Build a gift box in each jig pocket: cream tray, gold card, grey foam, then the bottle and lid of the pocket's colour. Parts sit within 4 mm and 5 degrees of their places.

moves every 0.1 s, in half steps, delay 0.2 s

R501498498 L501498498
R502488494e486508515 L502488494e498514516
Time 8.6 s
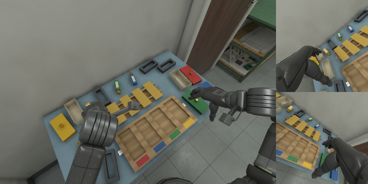C557 R564626309500600500447500585096t515488623i521606624m504606625r487607622l472604602e644618298 L467621293500600500553500415096t515512623i521394624m504394625r487393622l472396602e458613208

R502472492502500501500e469512531 L504468493502500501500e498526537
R502460492e460508533 L504456493e506526547
R501462496e462502525 L501462496e516522548
R498478501e470506519 L496484501e517532550
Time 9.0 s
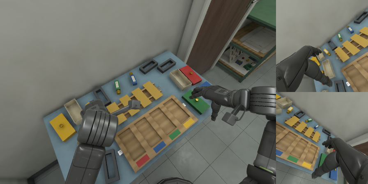C557 R564622308500600501447499585096t515488623i521606624m504606625r487607622l472604602e641620301 L468617293500600501553501415096t515512623i521394624m504394625r487393622l472396602e457615212

R496496505498500499500e483508510 L495502505498500499500e517536544
R497504503 Le510526525
hold
L502490494
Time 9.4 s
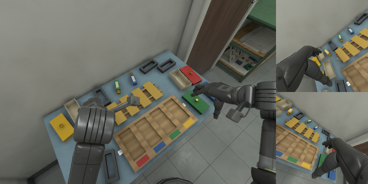C557 R564619308500600500447500585096t515488623i521606624m504606625r487607622l472604602e635620304 L467615293501600500553500415096t515512623i521394624m504394625r487393622l472396602e460622221

R502498494
B501499500
B508495502
B519488504
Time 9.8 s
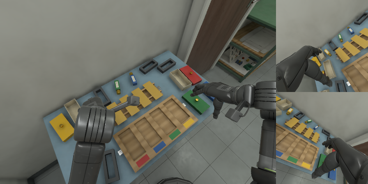C557 R564619308500600500447500585096t515488623i521606624m504606625r487607622l472604602e636620304 L467614293500600500553500415096t515512623i521394624m504394625r487393622l472396602e461622222

B531480506
B540474508
B547470510
B551468511
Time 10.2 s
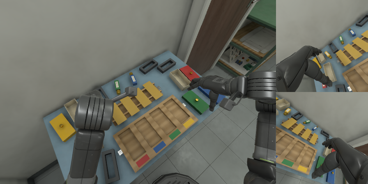C557 R562619319500600500446500584096t515488623i521606624m504606625r487607622l472604602e634621314 L465614302500600501555500416096t515512623i521394624m504394625r487393622l472396602e460622230

B551468511
B548469510
B543473509
B535478507
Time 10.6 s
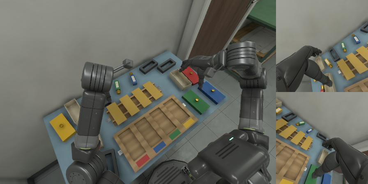C557 R558619346500600500443500582096t515488623i521606624m504606625r487607622l472604602e630620341 L462614326500600500557500418096t515512623i521394624m504394625r487393622l472396602e459622251

B525484505
B513491503
hold
hold
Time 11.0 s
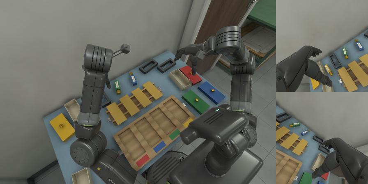C557 R555619362500600499441500581096t515488623i521606624m504606625r487607622l472604602e626620361 L459614340500600500559500419096t515512623i521394624m504394625r487393622l472396602e457622267

hold
hold
hold
hold
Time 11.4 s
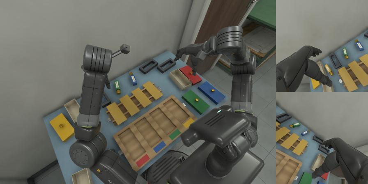C557 R555618361500600500441500581096t515488623i521606624m504606625r487607622l472604602e626620362 L459613339500600501559500419096t515512623i521394624m504394625r487393622l472396602e457622268

hold
hold
hold
hold
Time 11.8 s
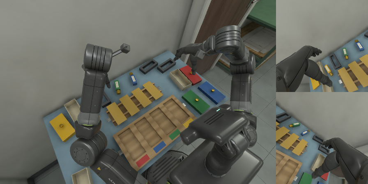C557 R555619362500600500441500581096t515488623i521606624m504606625r487607622l472604602e626620362 L459614340500600500559500419096t515512623i521394624m504394625r487393622l472396602e457622268

hold
Lr500502500
Li501500500m501500500r500520501l501508504
Li502500500r501551487l503537506
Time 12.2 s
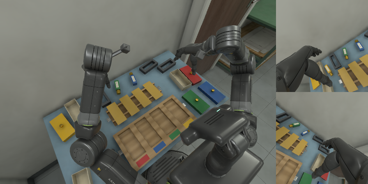C557 R555619362500600500441500581096t515488623i521606624m504606625r487607622l472604602e626620362 L459614340500600500559500419096t515512623i521394624m504394625r487393622l472396602e457622268

Li502500500m502500500r502562457l507561486
Lr502541448l506552460
Ll504525456
Ll500503475
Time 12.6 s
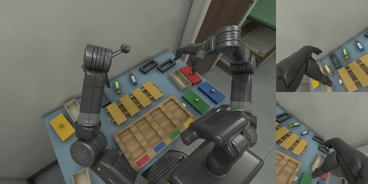C557 R555619362500600500441500581096t515488623i521606624m504606625r487607622l472604602e626620362 L459614340500600500559500419096t515512623i523395624m506394625r489456593l477449599e457622268

Ll501500492
Lr500500498l501500498
Rr500499500 Lr500500498l500500498
Ri501500500m501500500r500480501l501492504 Lr500500498l500500498
Ri502500500m502500500r501448487l503463506 Ll500500498
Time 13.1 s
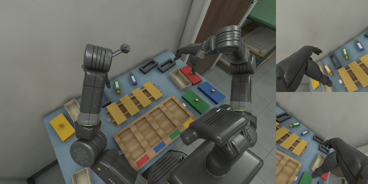C557 R555619362500600500441500581096t515488623i521606624m504606625r487607622l472604602e626620362 L459614340500600500559500419096t515512623i523394624m506394625r490460569l479461563e457622268

Ri502500500r502438457l507439486 Ll500500498
Rr502460447l506448460 Lr500499499
Rl504475456
Rr501499488l500497475
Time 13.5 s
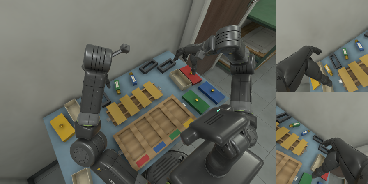C557 R555619362500600500441500581096t515488623i523605624m506606625r488553606l475564607e626620362 L459614340500600500559500419096t515512623i523394624m506394625r490460567l479461561e457622268

Rr500500498l501500492
Rr500500498l501500498
R499498496r500500498l500500498
R496502493498498501500r500500498l500500498
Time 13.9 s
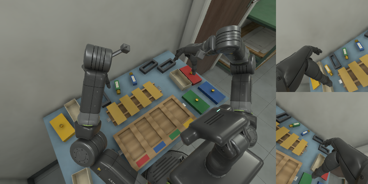C557 R555619362500600500441500581096t515488623i523606624m506606625r490540569l479539563e626620362 L459614340500600500559500419096t515512623i523394624m506394625r490460566l478461560e457622268

R491506489493494504500r500500498l500500498
R486508484488490505500l500500498e504506501
R481510478486488506500e506504500
R477512471481488509500e506508502
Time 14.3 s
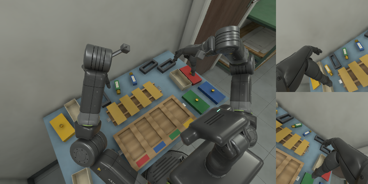C557 R553620360498600496439502579096t515488623i523606624m506606625r490540567l479539561e626621363 L459614340500600500559500419096t515512623i523394624m506394625r490460566l478461560e457622268

R473514463476486512500e503512503
R470514457471482515500e507516504
R468514450465482515500e510516503
R468506443460484518500e510514503
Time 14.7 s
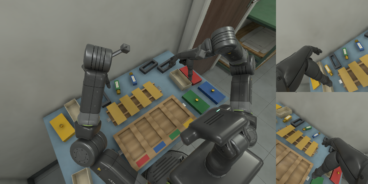C557 R548623353492598480431509572096t515488623i523606624m506606625r490540566l478539560e627622363 L459614340500600500559500419096t515512623i523394624m506394625r490460566l478461560e457622268

R469500440453484520500e510520503
R471490434446484522500e515520500
R472484434440488523500e513524504
R474466437433492525500e514522502
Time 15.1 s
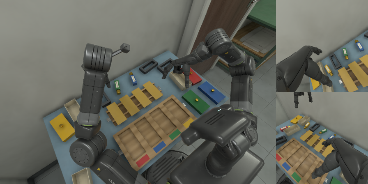C557 R541624340485585450421520557096t515488623i523606624m506606625r490540566l478539560e629625363 L459614340500600500559500419096t515512623i523394624m506394625r490460566l478461560e457622268

R478452444427494525500e516522500
R479438455421498524500e518526501
R480426474415504522500e518528501
R482416499409510521500e519526499
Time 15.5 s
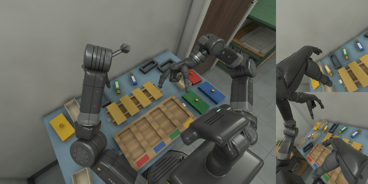C557 R536615326477547415413530540096t515488623i523606624m506606625r490540566l478539560e633630363 L459614340500600500559500419096t515512623i523394624m506394625r490460566l478461560e457622268

R482412526403514519500e521526498
R483414553398518515500e519524497
R483422584392522509500e519526497
R484436612389524505500e518524497
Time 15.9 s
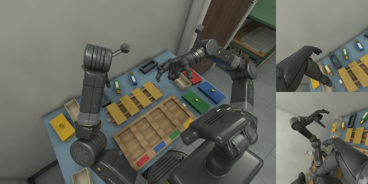C557 R531595328468481407411539523096t515488623i523606624m506606625r490540566l478539560e636635363 L459614340500600500559500419096t515512623i523394624m506394625r490460566l478461560e457622268

R487454631382526499500e516522496
R488478642375522493500e516518496
R491504645368518489500
R493528637362512489500
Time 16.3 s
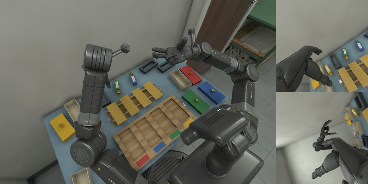C557 R527581354455421458413549500096t515488623i523606624m506606625r490540566l478539560e640639362 L459614340500600500559500419096t515512623i523394624m506394625r490460566l478461560e457622268

R496550619356504489500
R497568595355500493500
R498578568358498496500
R500588546362500497500
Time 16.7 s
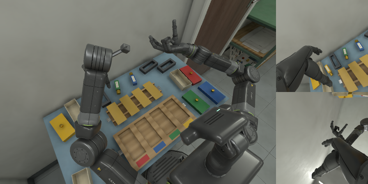C557 R525589386447428545416536459096t515488623i523606624m506606625r490540566l478539560e643641362 L459614340500600500559500419096t515512623i523394624m506394625r490460566l478461560e457622268

R507594529364506496500
R516602519369512493500
R527604514381518488500
R539604509395520481500
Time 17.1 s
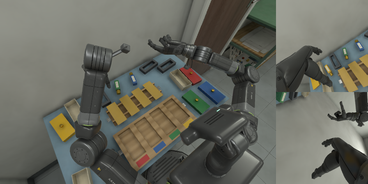C557 R526612397447503585416487448096t515488623i523606624m506606625r490540566l478539560e643642362 L459614340500600500559500419096t515512623i523394624m506394625r490460566l478461560e457622268

R548596505411520476500
R557588503427516472500e500506500
R563580499438510468500e502514501
R564572495447504467500e502514501
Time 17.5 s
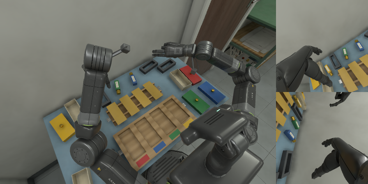C557 R536636399465567565406473477096t515488623i523606624m506606625r490540566l478539560e644642361 L459614340500600500559500419096t515512623i523394624m506394625r490460566l478461560e457622268

R565560491453500468500e500508500
R564550487458494472500e502508499
R561538484465490478500e502510499
R555532482468488481500e499512502
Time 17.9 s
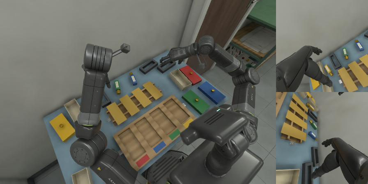C557 R550652397485592535401489487096t515488623i523606624m506606625r490540566l478539560e645644361 L459614340500600500559500419096t515512623i523394624m506394625r490460566l478461560e457622268

R548524484473488484500
R544518485477486487500
R537508485480486490500
R531506484483490493500
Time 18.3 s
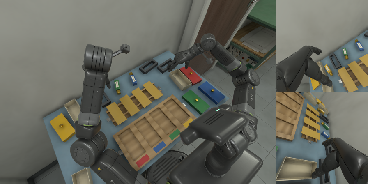C557 R562660393495599513402498479096t515488623i523606624m506606625r490540566l478539560e646646360 L459614340500600500559500419096t515512623i523394624m506394625r490460566l478461560e457623268

R524504488489492495500
R517502492493494496500
R508500494495496496500
hold
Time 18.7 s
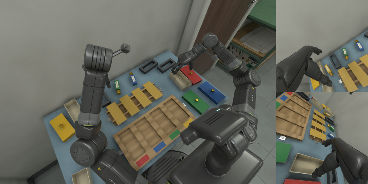C557 R569661391499600502404500472096t515488623i523606624m506606625r490540566l478539560e647647360 L459614340500600500559500419096t515512623i523394624m506394625r490460566l478461560e457622268

hold
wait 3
R499496496
R499494496
hold
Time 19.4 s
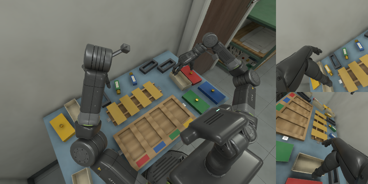C557 R569661390500600500404500471096t515488623i523606624m506606625r490540566l478539560e647647360 L459614340500600500559500419096t515512623i523394624m506394625r490460566l478461560e457622268

hold
hold
Le499492496
Le495480482
Le491470471
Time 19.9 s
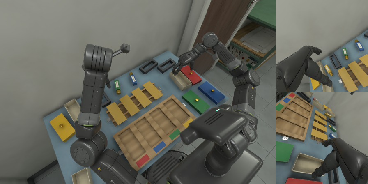C557 R569661390500600500404500471096t515488623i523606624m506606625r490540566l478539560e647647360 L459614340500600500559500419096t515512623i523394624m506394625r490460566l478461560e457622268

Re498506501 Le493464467
Le497460466
Le500462469
Le504460470
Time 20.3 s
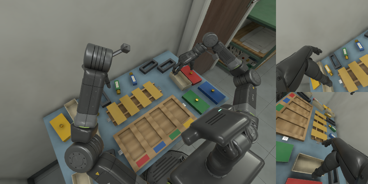C557 R569661390500600500404500471096t515488623i523606624m506606625r490540566l478539560e647646360 L459614340500600500559500419096t515512623i523394624m506394625r490460566l478461560e456617263

Le506464472
Le508464471
Le511464474
hold
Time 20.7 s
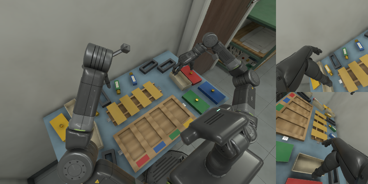C557 R569661390500600500404500471096t515488623i523606624m506606625r490540566l478539560e647647360 L459614340500600500559500419096t515512623i523394624m506394625r490460566l478461560e456609256

hold
hold
hold
hold
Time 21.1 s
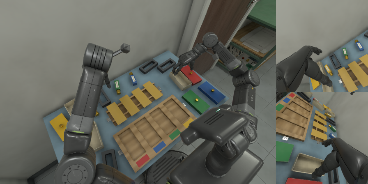C557 R569661390500600500404500471096t515488623i523606624m506606625r490540566l478539560e647647360 L459614340500600500559500419096t515512623i523394624m506394625r490460566l478461560e458604252

R502498499500496500500 L495502496499504502500
R503502503499492502500t500503501i500494501m500497500 L489508495499510502500t500497501i500506501m500503500
R504510507499486502500t500508501i500492501m500492500 L477518494497518503500t500492501i500508501m500505500
R507520512500480500500t500505501i500493501m500495500 L467528493496524505500t500495501i501507501m500505500e479520486
R510536515500478500500t500504500m500495500 L458536493496530507500t500496500m500505500
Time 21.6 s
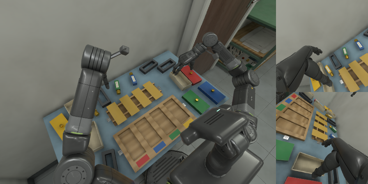C557 R570662391499600500405499467096t515489624i523601625m506604625r490540566l478539560e646648360 L457615340499600500555500416096t515511624i523399625m506396625r490460566l478461560e457605252

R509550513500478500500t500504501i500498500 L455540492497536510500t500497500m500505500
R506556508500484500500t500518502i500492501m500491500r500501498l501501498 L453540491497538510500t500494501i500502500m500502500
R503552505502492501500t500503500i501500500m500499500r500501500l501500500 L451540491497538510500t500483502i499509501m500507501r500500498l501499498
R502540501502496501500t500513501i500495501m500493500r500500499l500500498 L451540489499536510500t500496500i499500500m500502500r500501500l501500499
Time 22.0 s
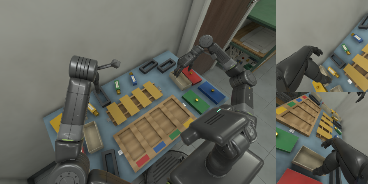C557 R572671394499600499412499453085t515497625i523596626m506598625r490540566l478539560e644650361 L448624338493600497534500406086t515504624i524403626m506402625r490460566l478461560e452611248

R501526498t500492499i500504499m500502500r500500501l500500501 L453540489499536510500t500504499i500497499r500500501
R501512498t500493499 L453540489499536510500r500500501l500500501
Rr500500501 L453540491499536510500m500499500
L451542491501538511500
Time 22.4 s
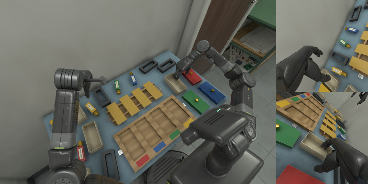C557 R572679395499600500413499451076t515503626i523594626m506594625r490540565l479539559e645653361 L438632337485599499507500400080t515499625i523405625m506405625r490460566l479461559e446619244

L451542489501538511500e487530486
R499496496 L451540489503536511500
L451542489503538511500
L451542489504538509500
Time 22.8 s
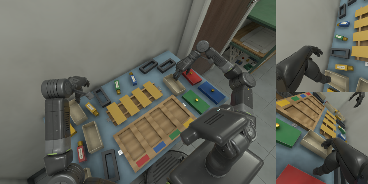C557 R572679395499600500413499451084t515498625i523596625m506596625r490540566l479539560e645653361 L427642335478597504480500402083t515502624i524403625m506404625r490460566l479461560e443626241

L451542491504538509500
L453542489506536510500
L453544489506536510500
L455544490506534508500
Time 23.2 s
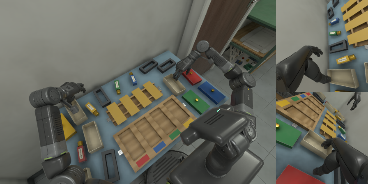C557 R572679395499600500413499451084t515498625i523596625m506596625r490540566l479539560e646653361 L417651334473595514454500411083t515502624i524403625m506404625r490460566l479461560e441632241

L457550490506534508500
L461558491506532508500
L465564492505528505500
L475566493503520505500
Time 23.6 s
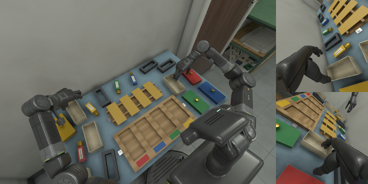C557 R572679395499600500413499451084t515498625i523596625m506596625r490540566l479539560e646653361 L407661332473593525434500425083t515502624i524403625m506404625r490460566l479461560e441639243

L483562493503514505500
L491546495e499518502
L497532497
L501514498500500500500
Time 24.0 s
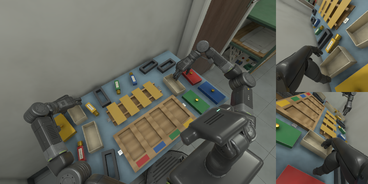C557 R572679395499600500413499451084t515498625i523596625m506596625r490540566l479539560e646653361 L402675332474591531424500435083t515502624i524403625m506404625r490460566l479461560e441645246

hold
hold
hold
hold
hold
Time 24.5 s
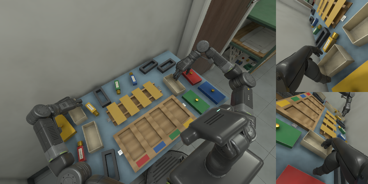C557 R572679395499600500413499451084t515498625i523596625m506596625r490540566l479539560e646653361 L402678332474591531424500435083t515502624i524403625m506404625r490460566l479461560e441647245

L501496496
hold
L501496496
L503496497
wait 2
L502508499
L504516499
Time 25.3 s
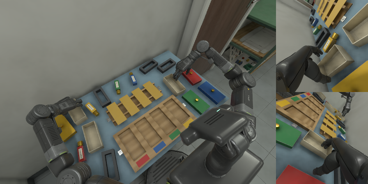C557 R572679395499600500413499451084t515498625i523596625m506596625r490540566l479539560e646653361 L402678332474591531424500435083t515502624i524403625m506404625r490460566l479461560e441647245

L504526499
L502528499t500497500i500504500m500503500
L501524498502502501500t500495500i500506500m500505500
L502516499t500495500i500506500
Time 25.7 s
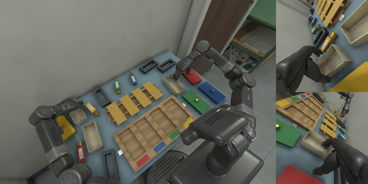C557 R572679395499600500413499451084t515498625i523596625m506596625r490540566l479539560e646653361 L402682332474591531424500435083t515502624i524404625m506404625r490460566l479461560e440649244

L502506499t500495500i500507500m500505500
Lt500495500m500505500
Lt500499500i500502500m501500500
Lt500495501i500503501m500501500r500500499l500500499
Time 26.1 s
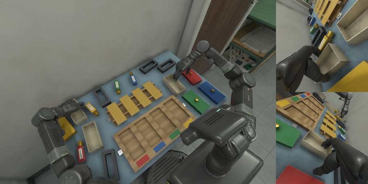C557 R572679395499600500413499451084t515498625i523596625m506596625r490540566l479539560e646653361 L402685332474591532423500436071t515496624i524411625m506410625r490460566l479461560e440651244

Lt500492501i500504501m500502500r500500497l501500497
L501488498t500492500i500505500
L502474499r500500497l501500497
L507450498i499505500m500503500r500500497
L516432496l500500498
